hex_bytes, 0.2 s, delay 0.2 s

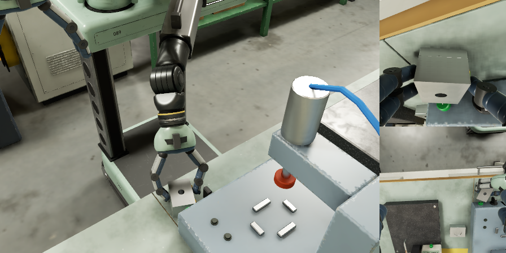R -235 309 480, 0 100 -1, 82 0 58, 126, tips 0 -75 146, 12 74 147, -12 74 147. L -19 653 493, 12 81 -58, 98 0 20, 53, tips 0 35 145, 12 -35 146, -12 -35 146. Camera 686, 0 68 73, 100 0 0

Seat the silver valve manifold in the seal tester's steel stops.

800800800800800800000800800800800800800800800800800800800800800800C6880067C73C80093F78580094F78B
